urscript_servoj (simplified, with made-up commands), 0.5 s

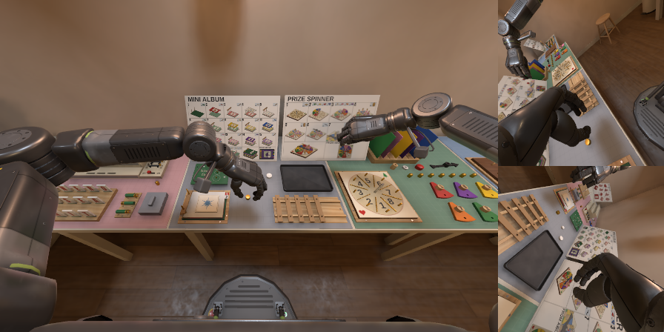R joints 95 66 -98 80 131 -54 -100, 553 -355 209, 50 2 -87, 1 100 3, 7, tips 15 36 124, 24 58 125, 6 58 125, -10 40 66, -22 39 60. L joints 89 36 -93 116 95 -51 -14, 351 2 173, 0 0 -100, 2 100 0, 27, tips 15 -25 124, 24 -68 126, 6 -68 125, -10 -40 66, -22 -39 59. Torso joints 316. Base. Head 0 47. Camera 84 -1 605, 66 0 -75, 0 -100 0
right: servoj([1.6635, 1.1541, -1.7118, 1.3913, 2.2915, -0.9423, -1.7465])
right: rq_move(235)
right: set_thumb([0.015, 0.036, 0.124])
right: set_index([0.024, 0.058, 0.125])
right: set_middle([0.006, 0.058, 0.125])
right: set_ring([-0.010, 0.040, 0.066])
right: set_little([-0.022, 0.039, 0.060])
left: servoj([1.5587, 0.6336, -1.6205, 2.0229, 1.6646, -0.8867, -0.2517])
left: rq_move(182)
left: set_thumb([0.015, -0.025, 0.124])
left: set_index([0.024, -0.068, 0.126])
left: set_middle([0.006, -0.068, 0.125])
left: set_ring([-0.010, -0.040, 0.066])
left: set_little([-0.022, -0.039, 0.059])
set_torso([0.316])
set_base([0.000, 0.000, 0.0000])
set_head([0.0017, 0.8199])

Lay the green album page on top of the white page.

right: servoj([1.6659, 1.1555, -1.7127, 1.3970, 2.2884, -0.9403, -1.7418])
right: set_thumb([0.015, 0.035, 0.124])
right: set_index([0.023, 0.058, 0.126])
right: set_middle([0.006, 0.059, 0.125])
right: set_ring([-0.010, 0.040, 0.067])
right: set_little([-0.021, 0.039, 0.060])
left: servoj([1.5588, 0.6375, -1.6202, 2.0268, 1.6643, -0.8861, -0.2519])
left: set_index([0.024, -0.068, 0.125])
left: set_little([-0.021, -0.039, 0.060])
set_base([0.020, -0.135, 0.0052])
